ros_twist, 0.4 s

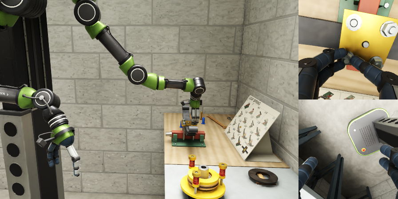R 194 -233 1018, -1 0 -100, -94 35 1, 103, tips 0 -61 145, 12 59 147, -12 59 147. L 602 482 982, 1 -4 -100, -25 97 -5, 6, tips 0 11 144, 12 -11 146, -12 -12 147. Base. Camera 648 -903 1435, -22 95 -23, 97 23 1

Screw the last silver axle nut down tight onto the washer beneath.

right_twist: {linear: {x: 0.000, y: 0.000, z: 0.000}, angular: {x: 0.00, y: 0.00, z: 0.00}}
right_gripper: {position: 0.103}
right_thumb: {thumb_x: 0.000, thumb_y: 0.000, thumb_z: 0.000}
right_index: {index_x: 0.000, index_y: 0.000, index_z: 0.000}
right_middle: {middle_x: 0.000, middle_y: 0.000, middle_z: 0.000}
left_twist: {linear: {x: 0.002, y: 0.003, z: -0.003}, angular: {x: 0.01, y: 0.00, z: -0.77}}
left_gripper: {position: 0.000}
left_thumb: {thumb_x: 0.000, thumb_y: 0.000, thumb_z: 0.000}
left_index: {index_x: 0.000, index_y: 0.000, index_z: 0.000}
left_middle: {middle_x: 0.000, middle_y: 0.000, middle_z: 0.000}
cmd_vel: {linear: {x: 0.000, y: 0.000}, angular: {z: 0.000}}
